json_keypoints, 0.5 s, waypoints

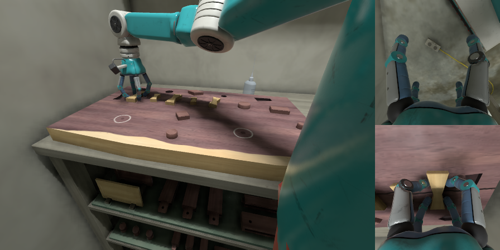R 608 -382 852, 1 0 -100, 92 -39 1, 42, tips 0 -28 122, 29 0 123, 0 27 122, -27 0 122. L 45 375 378, 0 0 -100, 0 -100 0, 126, tips 0 73 123, 73 0 123, 0 -73 123, -73 0 123. Base. Head -52 30. Camera 132 -71 1039, 53 -68 -50, -79 -61 0
{"right": {"points": [607.1, -382.7, 972.2, 579.8, -370.0, 851.9, 637.0, -394.2, 852.4], "thumb": [0.0, -28.0, 122.2], "index": [28.9, 0.0, 122.5], "middle": [0.0, 27.4, 122.5], "ring": [-27.4, 0.0, 122.0]}, "left": {"points": [44.7, 374.7, 498.4, 44.4, 301.5, 378.4, 44.7, 447.6, 378.3], "thumb": [0.0, 72.7, 123.1], "index": [72.8, 0.0, 123.1], "middle": [0.0, -72.8, 123.1], "ring": [-72.8, 0.0, 123.1]}, "base": [0.0, 0.0, 0.000], "head": [-0.909, 0.527]}

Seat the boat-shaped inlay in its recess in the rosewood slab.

{"right": {"points": [551.7, -411.7, 1023.0, 515.9, -395.4, 902.6, 590.4, -427.1, 903.4], "thumb": [0.0, -37.6, 123.0], "index": [37.6, 0.0, 123.2], "middle": [0.0, 37.0, 123.4], "ring": [-37.5, 0.0, 123.1]}, "left": {"points": [44.3, 374.9, 499.2, 44.2, 301.8, 379.2, 44.1, 447.9, 379.2]}, "base": [-0.3, -0.1, -0.001], "head": [-0.898, 0.531]}
